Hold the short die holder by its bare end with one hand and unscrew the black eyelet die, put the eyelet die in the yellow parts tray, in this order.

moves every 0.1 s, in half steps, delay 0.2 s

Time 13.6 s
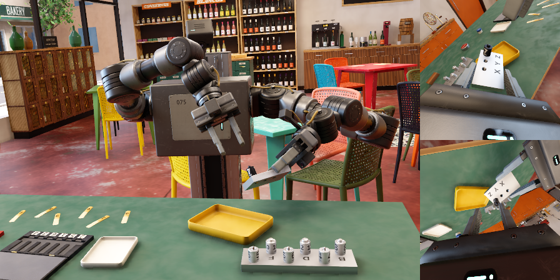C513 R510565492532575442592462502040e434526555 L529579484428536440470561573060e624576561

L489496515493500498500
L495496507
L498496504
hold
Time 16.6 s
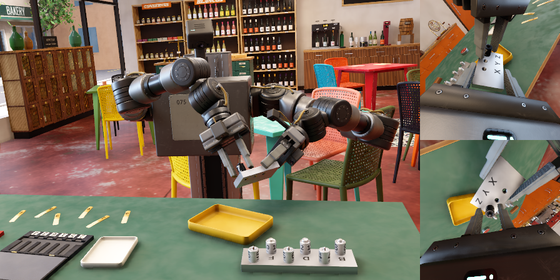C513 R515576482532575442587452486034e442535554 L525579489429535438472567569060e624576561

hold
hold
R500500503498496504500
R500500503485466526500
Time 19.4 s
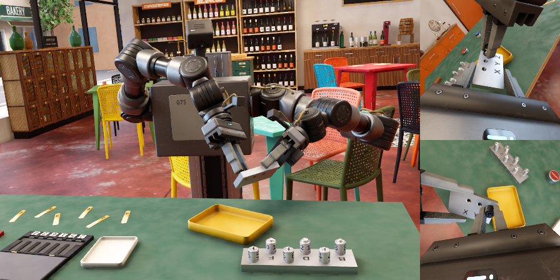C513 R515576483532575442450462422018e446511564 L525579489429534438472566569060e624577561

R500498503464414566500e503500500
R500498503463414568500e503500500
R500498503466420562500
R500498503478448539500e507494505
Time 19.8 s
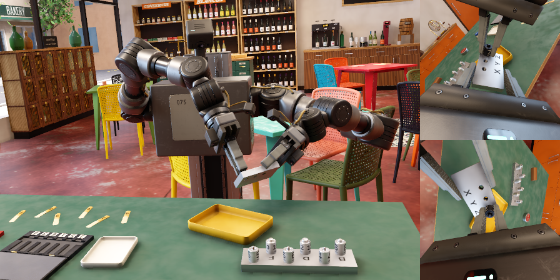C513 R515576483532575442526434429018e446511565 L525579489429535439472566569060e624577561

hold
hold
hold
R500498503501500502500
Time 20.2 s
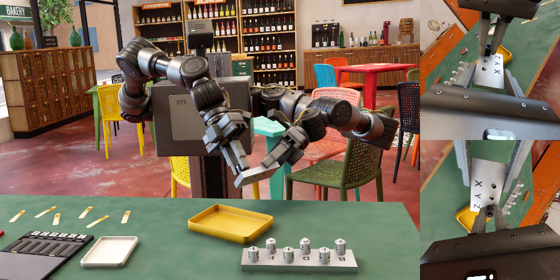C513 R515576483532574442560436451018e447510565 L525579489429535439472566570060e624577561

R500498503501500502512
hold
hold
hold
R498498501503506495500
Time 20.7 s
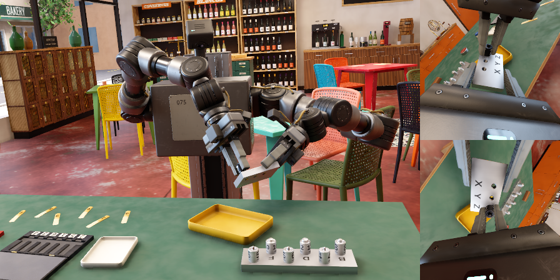C513 R515576483532575442560436451023e447510565 L525579489429535439472566570060e624577561

R498498501515534474500
R498500501529566450500
R500500503535582436500
R498500501536584434500
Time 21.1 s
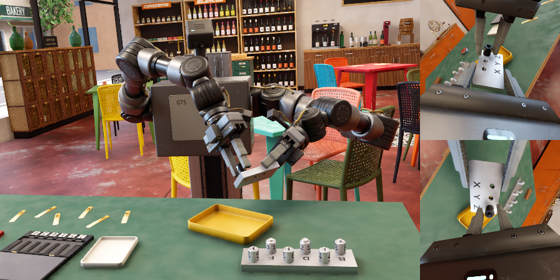C513 R515576483532575442550435443030e447511565 L525579489429535438473567569060e624577561

R498498501535584436500
R500498503535584436500
R501498502537586435500
R500498500537586435500
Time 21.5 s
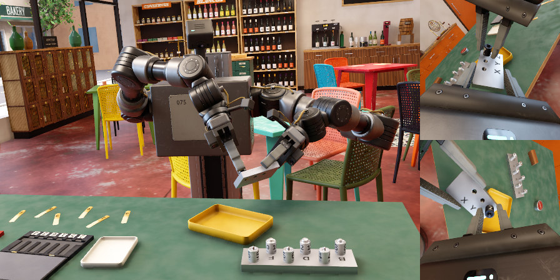C513 R515576483532575442476447418030e443517560 L525579489429535438473567569060e624577561

R498500501537584435500
R498500501534584435500
R498498501536586434500
R500498503537586435500
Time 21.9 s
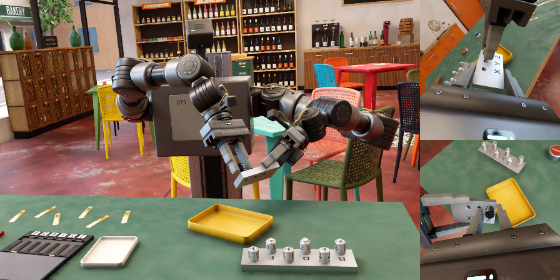C513 R515576483532575443417494445030e442524557 L525579489429535438472567569060e624577561

R500498503537586435500
R501498502537584435500
R500498500536584434500
R498500501536586434500
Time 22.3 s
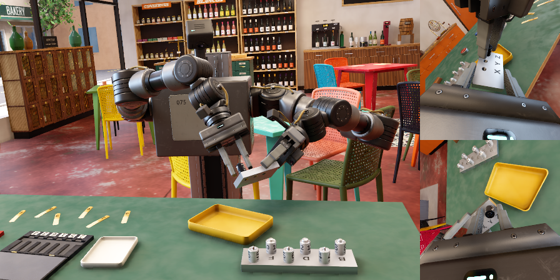C513 R515576483532575442411544508030e442531555 L525579489429535438472567569060e624577561

R500500503535584436500
R500498503537584435500
R501498502537584435500e504508499
R498498501537586435500e501496502
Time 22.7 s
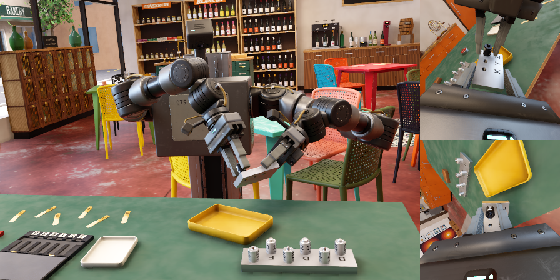C513 R515576483532575442462566565030e442538553 L525579489429535438473567569060e624577561

R500498503537586435500e501494502
R500498503536586434500e502500499
R500498500536584434500e497502500
R498498501537584435500e503500500
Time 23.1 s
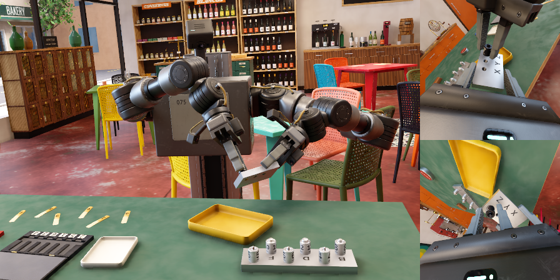C513 R515576483532575442538546580030e443539553 L525579489429535438473567569060e624577561

R498498501537586435500e500498503
R500498503536586434500
R500498503536584434500e502516496
R498500501535580436470
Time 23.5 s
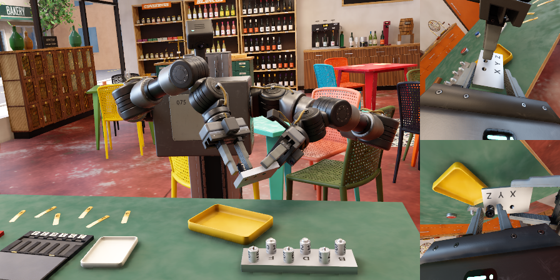C513 R515576483532575442590496544030e443539553 L525579489429535438473567569060e624577561

R498500501525554458500
R500500503508518485500
R500498503487472522500
R500498503471436550500
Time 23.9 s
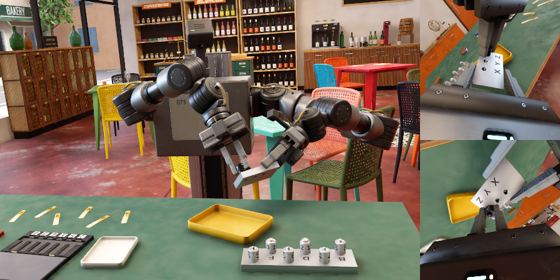C513 R515576483532575442588454489018e444542553 L525579489429535439472567569060e624577561

R498498501465418564500
R498498501464416566500
R498498501463416568500
R500498503463414568500
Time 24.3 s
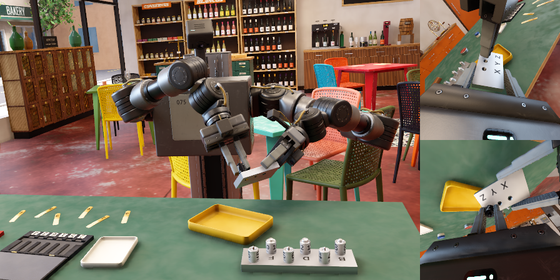C513 R515576483533575442594481528018e442540553 L525579489429535439472566569060e624577561

R500498503463414568500e498462510
R498498501463416568500
R497498503463416568500
R497498503463416565500
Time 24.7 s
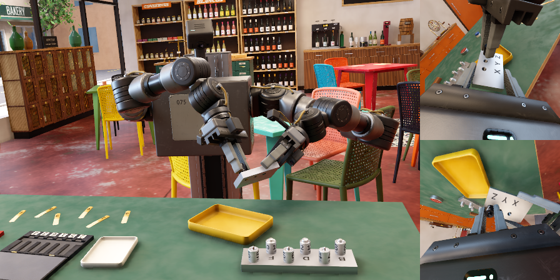C513 R515576483533575442556534576018e441533554 L525579489429535439472566569060e624577561

R498498501463416565500
R498498501463414568500
R498498501463414568500
R498498501464416566500e510462518
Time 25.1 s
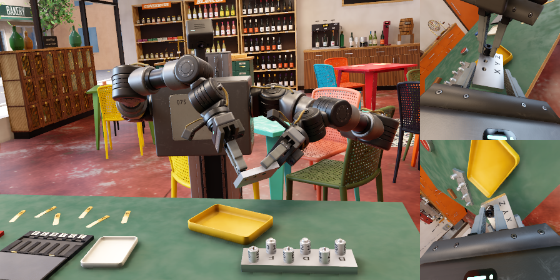C513 R515576483533575442482565574018e441527556 L525579488429535438472566569060e624577561

R498498501463414568500
R497498503463416568500
R497498503463414568500
R498498501464416566500
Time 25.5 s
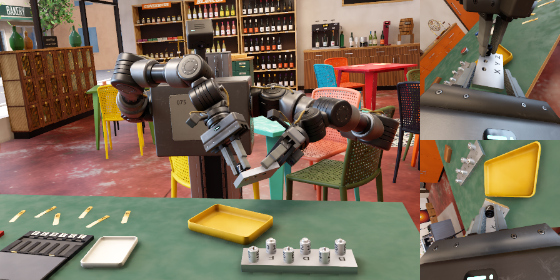C513 R515576483533575442419554524018e442519559 L525579488429535438472566570060e624577561

R498498501464416566500
R500498503463416568500
R500498503463416568500e518480516
R500498503463416568500e509492508
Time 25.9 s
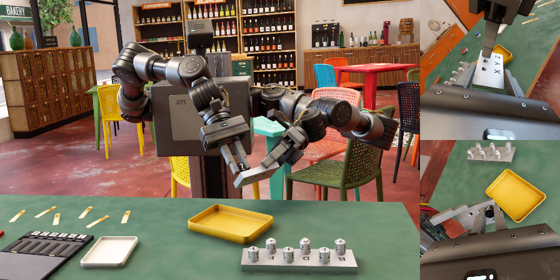C513 R515576483533575442409508458018e445513563 L525579488429534438472566569060e624577561

R498500501463414568500e504498502
R498500501463414568500e502502499
R498498501461414566500e500502497
R500498503463414565500e500500500
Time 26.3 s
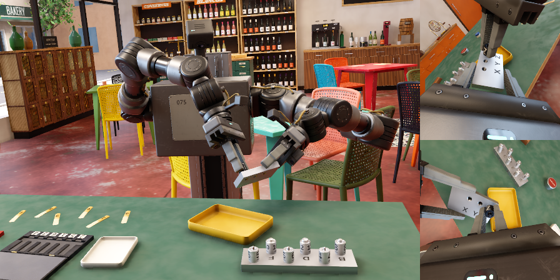C513 R515576483532575442458456420018e447510565 L525579489429534438472566569060e624577561

R500498503463414568500e503500500
R500498503466420562500e503500500
R500498503479450541500
R498500501493480516500
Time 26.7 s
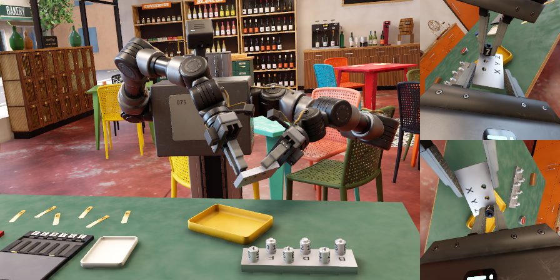C513 R515576483532575442535433434018e446510565 L525579489429535439472566569060e624577561

hold
hold
hold
R500498503
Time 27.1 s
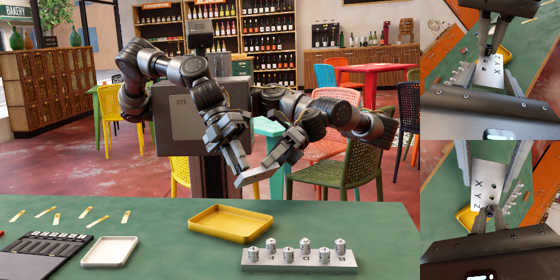C513 R515576483532575442560436452018e447510565 L525579489429535439472566570060e624577561

hold
R499496506
hold
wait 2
R500498503502500499512 L500496500497500500500
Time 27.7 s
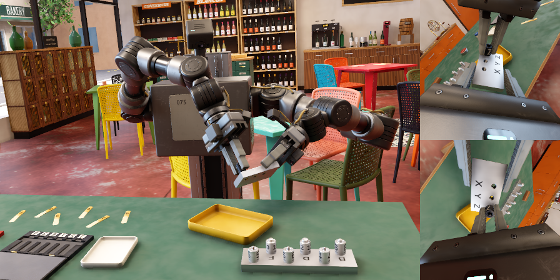C513 R515576483532575442560436451018e447510565 L525579489429535439472566570060e624577561

hold
L498496501
R498498501501500502500
R498498501503506497500
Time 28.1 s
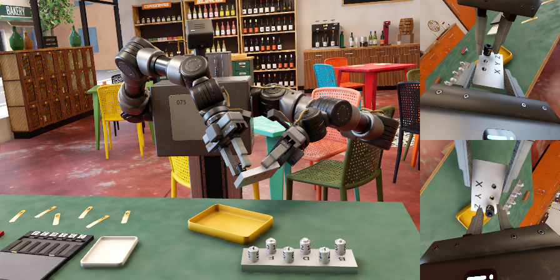C513 R515576483532575442559436451030e446510565 L525579489429535439473567569060e624576561

R500498503515534474500
R500498503527566448500
R498500501535582436500
R498500501537584435500
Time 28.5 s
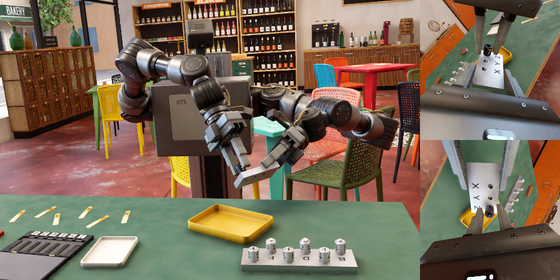C513 R515575483532575442542434438030e446511564 L525579489429535439473567569060e624577561

R498498501535584436500
R500498503536586434500
R501498502536586434500
R498498501537584435500
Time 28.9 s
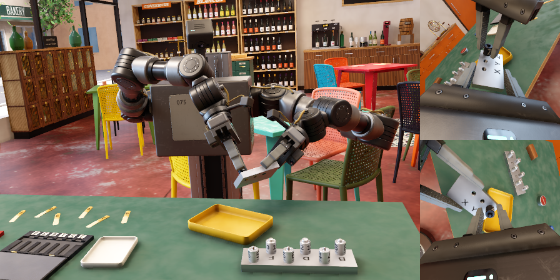C513 R515576483532575442467452419030e443517560 L525579489429535439473567569060e624577561

R498500501537584435500
R498498501537586435500
R501498502537586435500
R501498502535584436500
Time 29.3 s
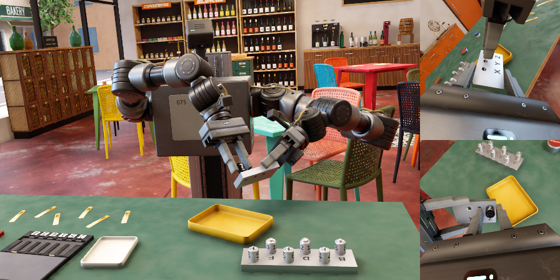C513 R515576483532575442412501452030e441524557 L525579489429535439473567569060e624577561

R498500501535584436500
R498500501534584435500
R500498503536586434500
R500498503537586435500
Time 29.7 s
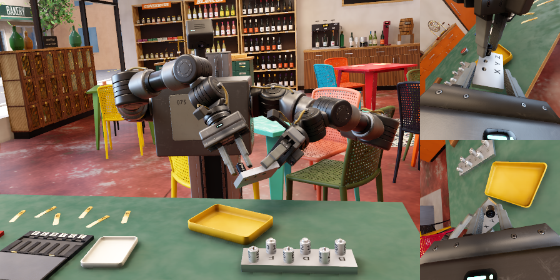C513 R515576483532575442414549516030e441531555 L525579489429535439473567569060e624577561

R501498502537586435500
R501500502537584435500e506512498
R498498501536584434500e494500499
R498498501536586434500e497496500
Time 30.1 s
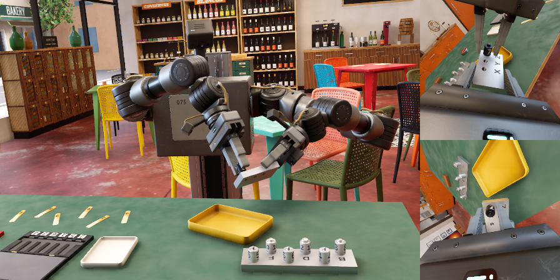C513 R515576483532575442471566570030e442538553 L525579489429535439473567569060e624577561

R498498501537586435500e501502502
R500498503537584435500e504502499
R500500503536584434500e499500498
R500498503536586434500e496496501
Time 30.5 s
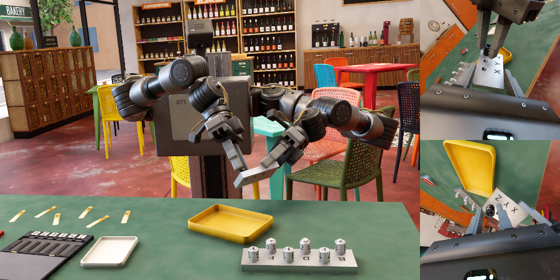C513 R515575483532575442547541579030e442538553 L525579489429535439473567569060e624576561

R498498501539586434500e501496502
R500498503537584435500e503502500
R500498503537584435500
R498498501534580438470
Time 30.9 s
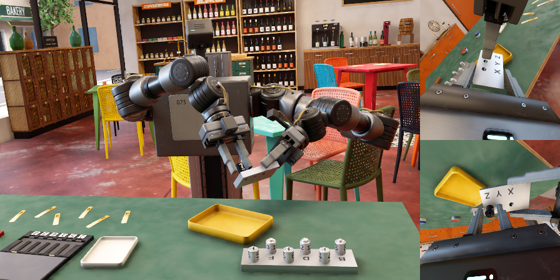C513 R515576483532575442592489537030e442537553 L525579489429535439473567569060e624576561

R500500500524556457500
R498500501508520485500
R501496502487472522500
R500498503471436550500 L500494503498500501500
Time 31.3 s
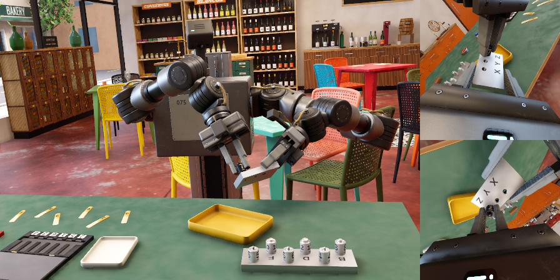C513 R515576483532575443587453487019e443541553 L525579489429535439473567569060e624577561

R500498503465418564500e494468505
R500498503463414565500
R498498501463414568500
R498498501463416568500
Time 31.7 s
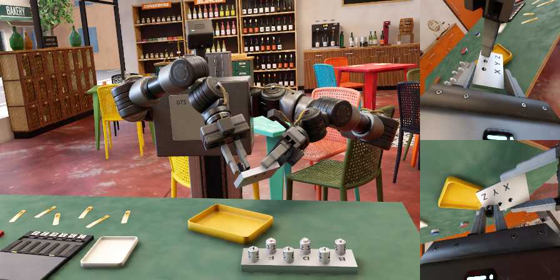C513 R515576483532575442592488536018e442538553 L525579489429535439472566569060e624577561

R500498503463416568500
R500498503463414568500
R500498503463414568500e500462513
R498498501463414568500
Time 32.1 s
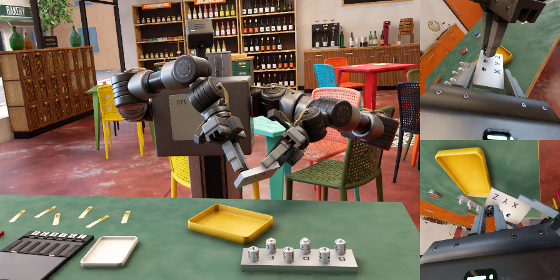C513 R515576483532575442548540578018e441532554 L525579489429535439472566569060e624577561

R500498503463416565500
R500498503464414566500
R500498503464416566500
R500498503463414568500e511462519
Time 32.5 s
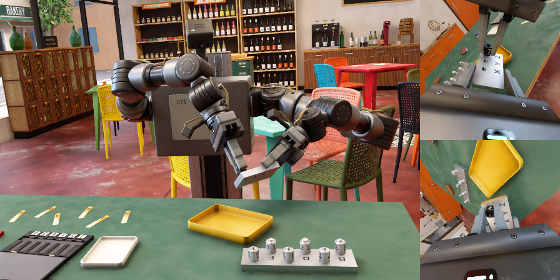C513 R515575483532575442472566570018e441525557 L525579489429535439472566570060e624576561

R500498503463414565500
R498498501463414568500
R498498501463416568500
R500500503463416568500
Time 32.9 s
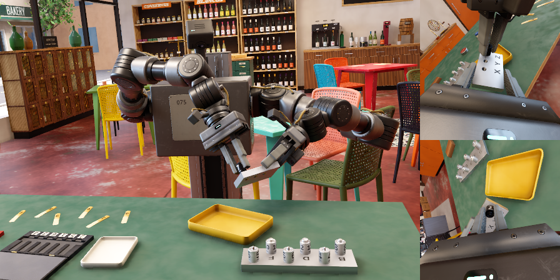C513 R515575483533575442415550515018e442517560 L525579489429535439472566570060e624577561

R500500503463414568500
R500500503464414569500e517482514
R498498501464416566500e511492507
R498498501463416568500e507496505
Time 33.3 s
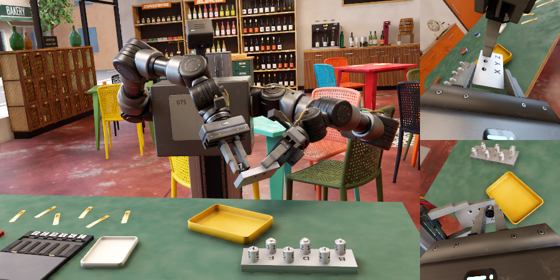C513 R515575483533575442413500451018e445511564 L525579489429535439472566570060e624577561

R498500501461416566500e504498502
R500498503463414568500e504500502
R500498503463414568500e503500500
R498498501464416566500e502502499
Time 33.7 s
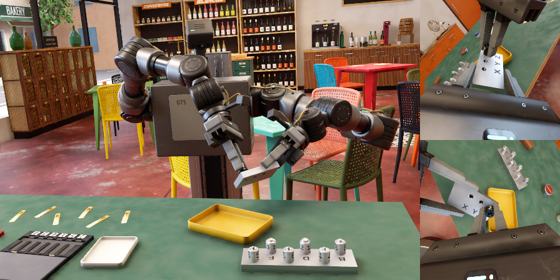C513 R515575483532575442468451419018e446510565 L525579489429535439473566569060e624577561

R498500501464416566500e502502499
R498500501466420562500e499502498 L498496501
R498498501478450539500
R500498503493480516500
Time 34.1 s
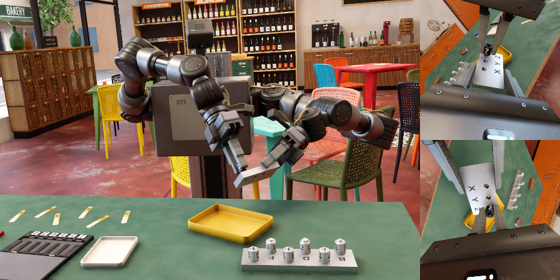C513 R515575483532575442543434439018e446510565 L525579489429535439472566570060e624576561

hold
hold
hold
R498498501500500500512
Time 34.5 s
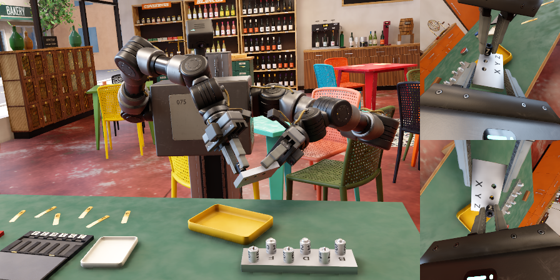C513 R515575483532575442560436451018e446510565 L525579489429535439472566570060e624576561

hold
L498496501497500500500
R500500503
R500500503510518487500
R500498503522552461500
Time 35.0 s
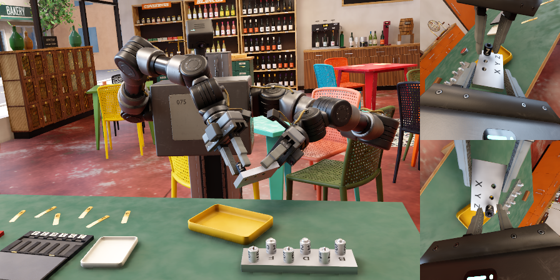C513 R515575483532575442560436451030e446510565 L525579489429535439473567569060e624576561

R498498501532576442500 L500494503
R498498501537584435500
R497500500539586434500
R500498500536586434500
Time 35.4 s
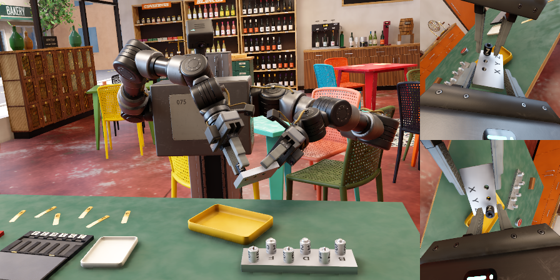C513 R515575483532575442525434429030e445513563 L525579489429535439473567569060e624576561

R500498503534584435500
R500498503536586434500
R498498501537586435500
R500500500537584435500
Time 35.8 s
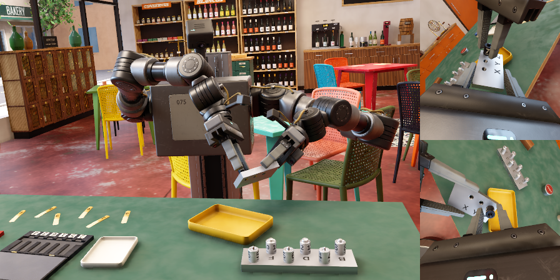C513 R515575483532575442450462423030e442520559 L525579489429535439473567569060e624576561

R501500502537584435500
R498500501537584435500
R498498501537586435500
R500498503536586434500
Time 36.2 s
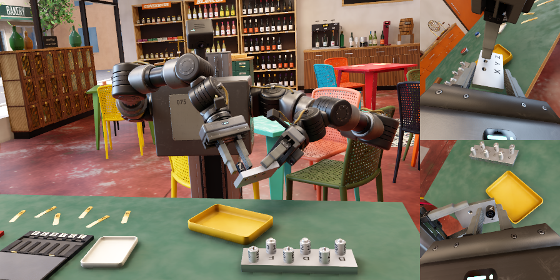C513 R515575483532575442407514466030e441527556 L525579489429535439473567569060e624576561

R500498503535584436500
R498498501535584436500
R500498500537586435500
R500500503537586435500e506518498
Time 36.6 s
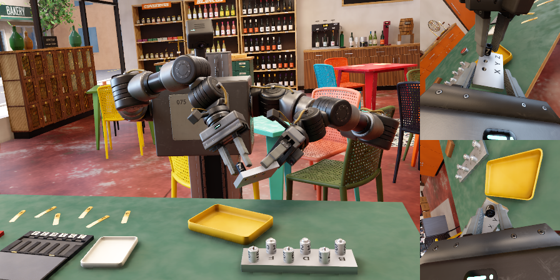C513 R515575483532575442424557532030e441534554 L525579489429535439473567569060e624576561

R500500503537584435500e500502500
R500498503536586434500e496498501
R498496501536586434500e502498499
R500498503537584435500e504502499
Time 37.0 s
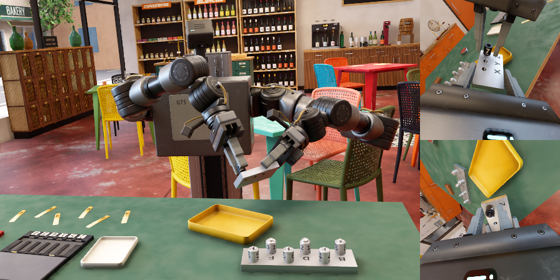C513 R515576483532575443490563577030e442537553 L525579489429535439473567569060e624576561

R501498502537584435500e501500502
R501500502536584434500e499500498
R498498501536586434500e497500500
R497498503537586435500e498502501
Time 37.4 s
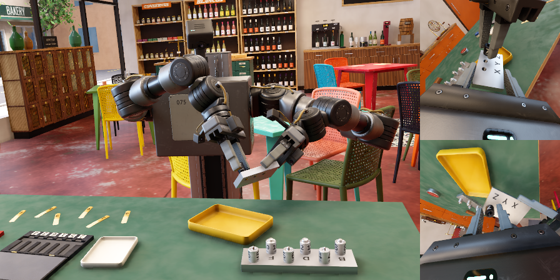C513 R515575483532575442562529573030e442537553 L525579489429535438473567569060e624576561

R500498503537584435500
R501500502536584434500
R500500500530568446470
R498498501517540470500e503504500
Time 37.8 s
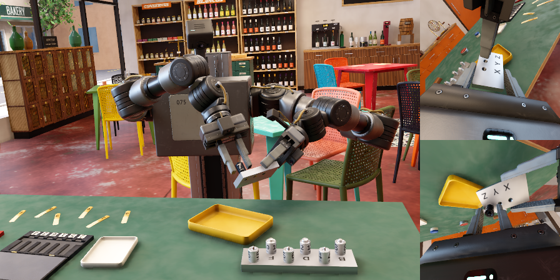C513 R515575483532575442595477522030e442538553 L525579489429535439473567569060e624576561

R500496503498496504500
R501496504478452536500
R500498503468424558500
R498498501464414566500
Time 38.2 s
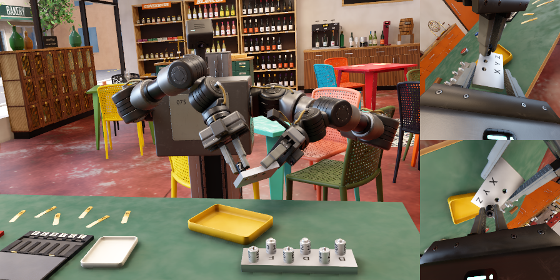C513 R515575483532575442589455491018e443540553 L525579489429534439472567569060e624577561

R498498501463414568500
R500498503461414566500
R500498503463414568500
R500498503463416568500e502462512
